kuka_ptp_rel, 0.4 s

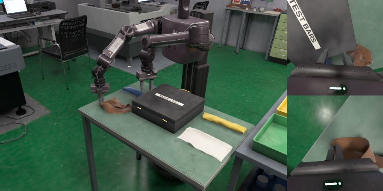R joints 90 -6 -129 38 -63 30 79, 625 -53 14, 0 1 -100, -88 47 0, 7. L joints 117 40 -116 118 -73 14 68, 419 153 141, 0 0 -100, 99 -14 0, 45. Torso joints 660. Base. Camera 1103 1218 797, -46 -74 -48, -85 53 1

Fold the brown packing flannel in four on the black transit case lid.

R: PTP_REL {A1 -0.14, A2 -0.36, A3 -0.34, A4 -0.67, A5 -0.12, A6 0.59, A7 -0.25}
R: GRIP(6.2)
